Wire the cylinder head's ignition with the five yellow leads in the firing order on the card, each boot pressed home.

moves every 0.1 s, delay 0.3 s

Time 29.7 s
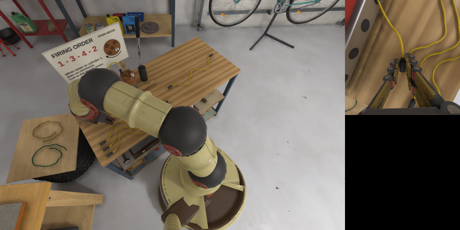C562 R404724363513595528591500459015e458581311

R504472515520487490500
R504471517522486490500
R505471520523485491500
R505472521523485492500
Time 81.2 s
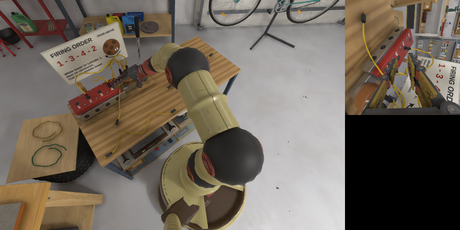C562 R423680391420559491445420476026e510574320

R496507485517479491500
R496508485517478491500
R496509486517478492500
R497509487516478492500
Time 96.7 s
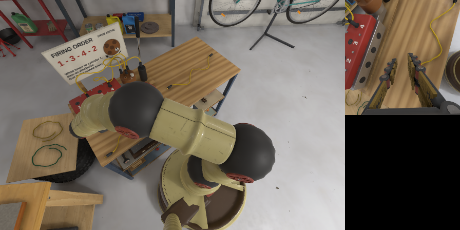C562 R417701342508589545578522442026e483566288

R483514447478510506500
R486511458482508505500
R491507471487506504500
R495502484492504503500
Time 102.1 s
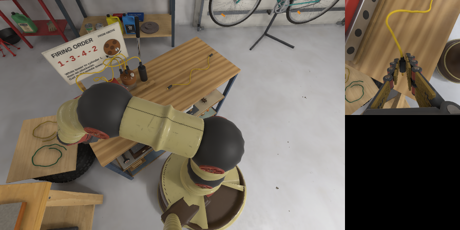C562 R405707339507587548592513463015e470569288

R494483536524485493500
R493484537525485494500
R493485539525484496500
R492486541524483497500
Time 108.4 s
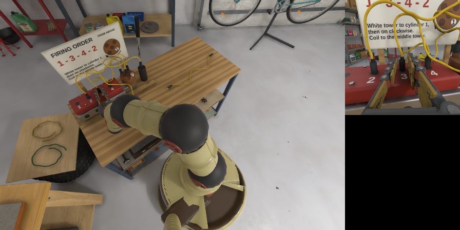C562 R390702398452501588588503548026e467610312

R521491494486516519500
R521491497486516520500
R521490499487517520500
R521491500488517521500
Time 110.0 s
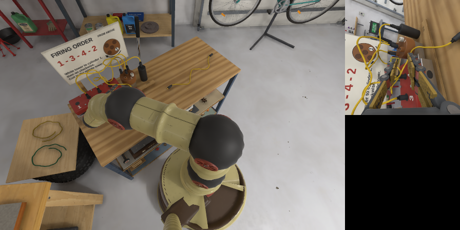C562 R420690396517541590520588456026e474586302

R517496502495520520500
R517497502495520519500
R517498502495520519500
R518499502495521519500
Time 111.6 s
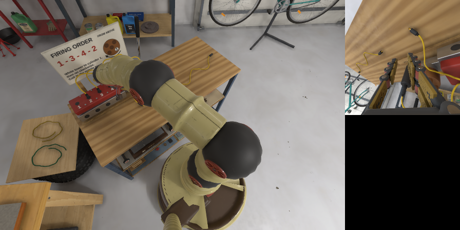C562 R448693399527590535404524512026e491574311

R515503501496524513500
R515503501496524513500
R515503502496525513500
R515503502496525512500
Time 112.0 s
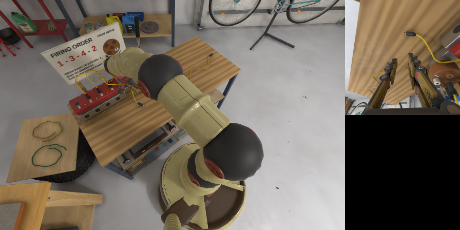C562 R453695400519595523410508542026e496573314

R515502502496525512500
R515503501495525512500
R515503501495525511500
R514503501495525510500
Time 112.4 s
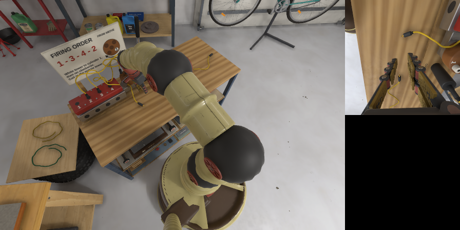C562 R459697400506599511435495576026e501572317

R514503502495526510500
R514503502495526511500
R514502501495525510500
R513501501495523509500
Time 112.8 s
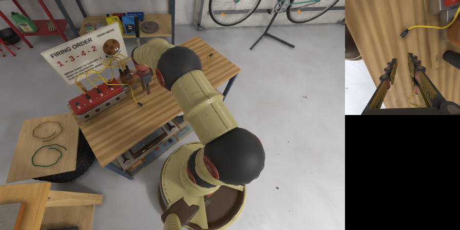C562 R464699401495600504464494593026e507572319

R510501501496518507500
R506501501497512504500
R503500500498506502500
R501499499500502501500
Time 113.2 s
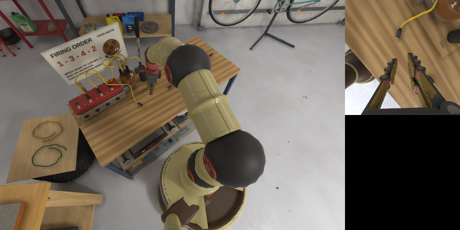C562 R469700402482598501498499600026e511572320

hold
hold
hold
hold
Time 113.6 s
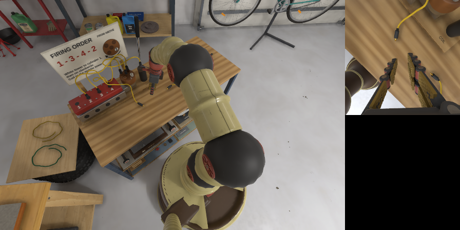C562 R470701402480598501504500600026e512572321

hold
R500499498
Re500515496
Re500515496
Re500511499
hold
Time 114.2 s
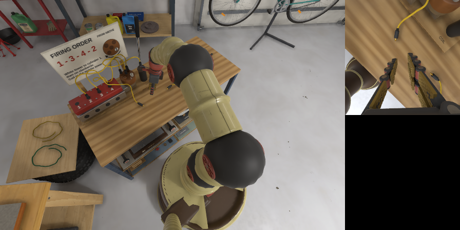C562 R470701402480598501504500600026e512573320

R499499499500501500500
R494502498499502499500
R488507496498504497500
R476516493497507493500
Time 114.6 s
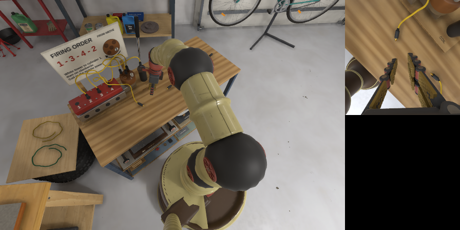C562 R469701402480598501504500600026e512574320

R466523490497510491500
R462526489499512490500
R464524490500512491500
R474516492501509494500
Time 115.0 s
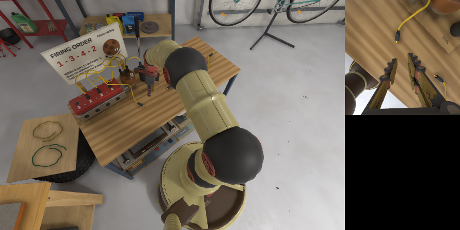C562 R461706400487599499512503599026e504577324

R485509494502505497500
R495502497501502499500
R500500499500501500500
R501499500
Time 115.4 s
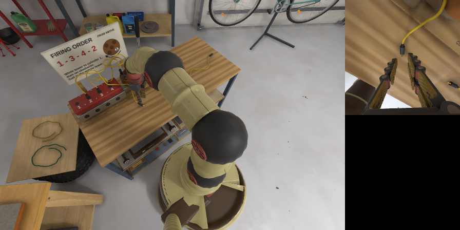C562 R449716396500600499527501596026e495583326

Re502510497
hold
hold
R501501500501500503500
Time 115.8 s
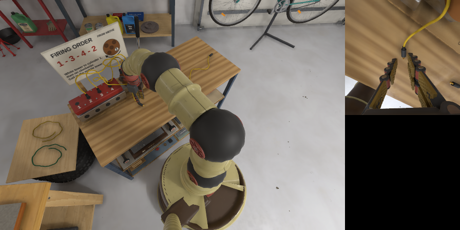C562 R448717396500600500528500596026e494584326

R502506500502501507500
R502512501504502512500
R501515502505503516500
R500517501505503518500
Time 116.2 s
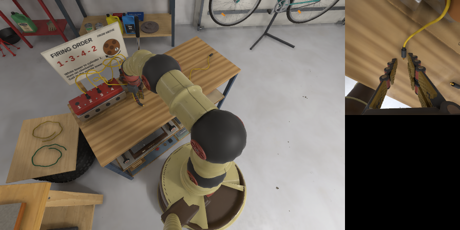C562 R448718396496600501529500596026e496584326

R499518503506503517500
R498518503504502510500
R497517502
R497514502
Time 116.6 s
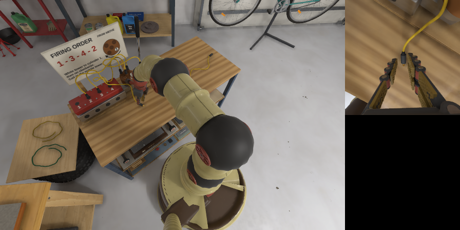C562 R447726397472596509533500594026e502588324

R498508501
R499502500
hold
hold
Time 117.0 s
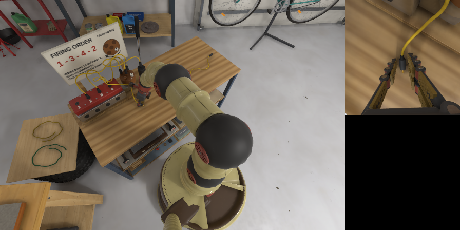C562 R446733398470595510533500594026e501592325

R501498499501500501474
hold
R501498499500500500500
hold
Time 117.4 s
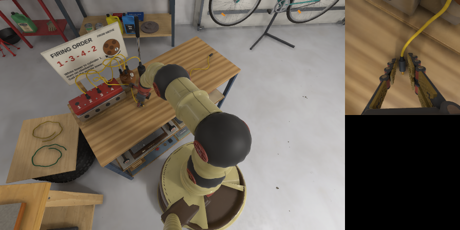C562 R445733398470595511533500594026e501593326

hold
hold
hold
hold
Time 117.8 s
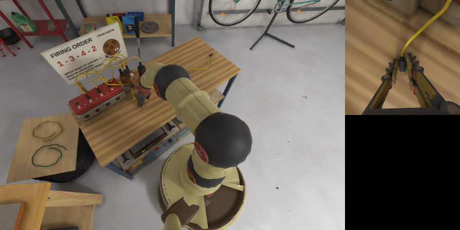C562 R445733398469595511533500594016e501592325

hold
R501495500
R501490500
R501485500
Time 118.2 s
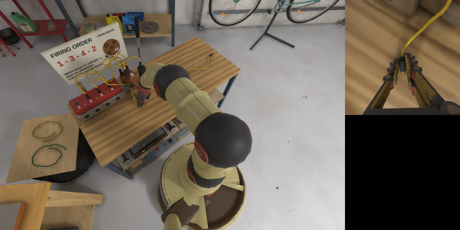C562 R445733398469595511533500594015e501592325

R501483499
R500485500
R500489499
R501494499
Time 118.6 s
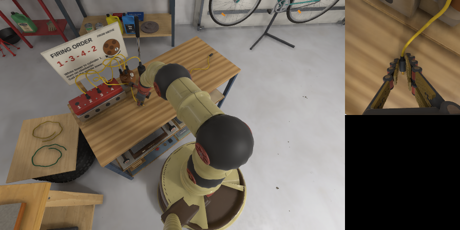C562 R446728398469595511533500594015e502589324

hold
R501498500
hold
hold
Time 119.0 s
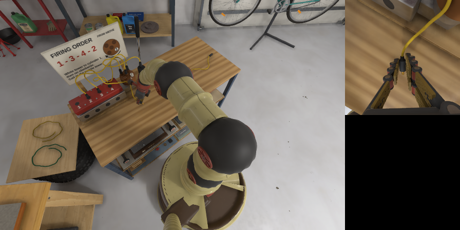C562 R445725398470595511533500594015e502588323

hold
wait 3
R501491501499501502500
R500482502498501506500
R499472503496503513500
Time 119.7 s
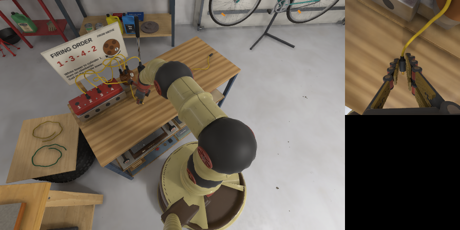C562 R445725398469595511533500594015e502588323

R499465504495504520500
R498460507496505526500
R497460508498506528500
R496460509502507529500
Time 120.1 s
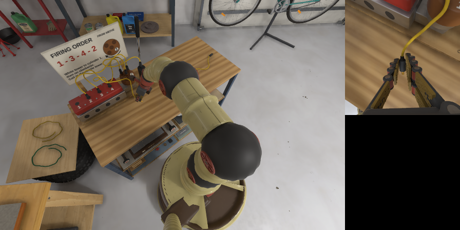C562 R445715400454588508537510593015e509586321

R496461510505508528500
R495462513509509526500
R494463516513511525500
R491468520516512522500
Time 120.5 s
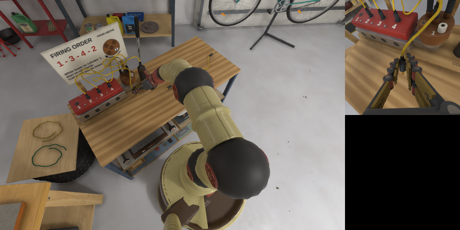C562 R442697405421559518539524589015e517586317

R487475524518513519500
R480486527520515515500
R476496527521516511500
R476503524519515507500
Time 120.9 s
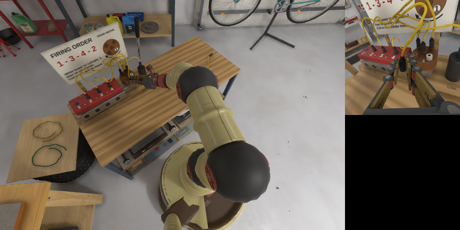C562 R438685413413530540546518587015e516587318

R479505519515513504500
R485505512509508502500
R491503506
R497500502
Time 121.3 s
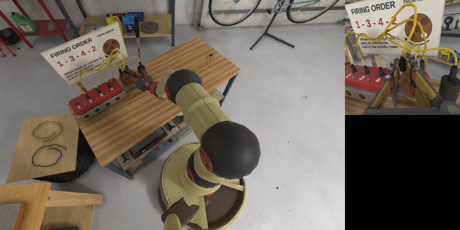C562 R429686424422507562562501578015e508597323

hold
R500499499
hold
hold
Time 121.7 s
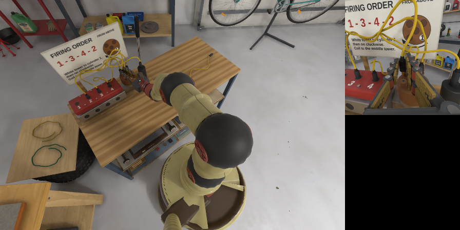C562 R426687426424504564564499577015e505600325

R500502499e496503505
R500506499
R500509500
R500510501
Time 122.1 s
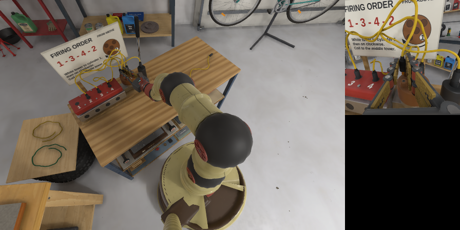C562 R426688426423505564564499577015e505600325

R501508500
R501506499
R501505499
R501504499
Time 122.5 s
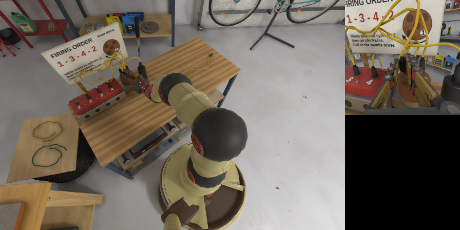C562 R425693427423504564564499577015e504604327

R501503499
hold
Re490490516
hold
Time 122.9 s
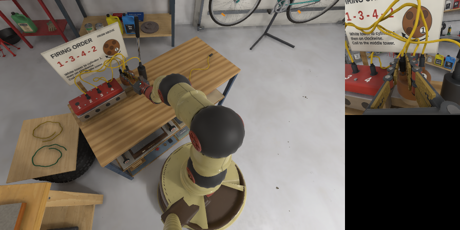C562 R425694427423504564564499577015e503605329

Re493493511
hold
hold
R500504498
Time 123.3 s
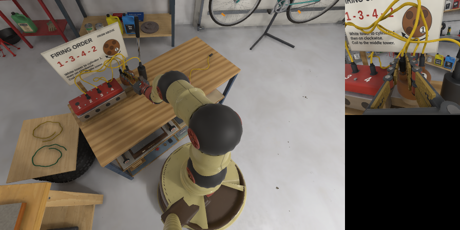C562 R425695427424504564564499577015e502603331

R500508499
R501511499
R501512498
R501515498
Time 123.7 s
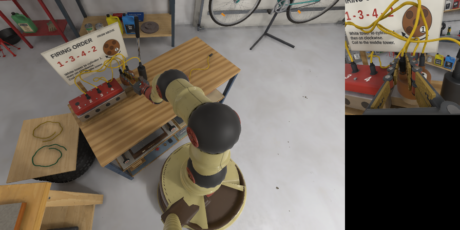C562 R425696427423503564564499577015e501604333

R502517497
R503515496
R504513495
R503508496
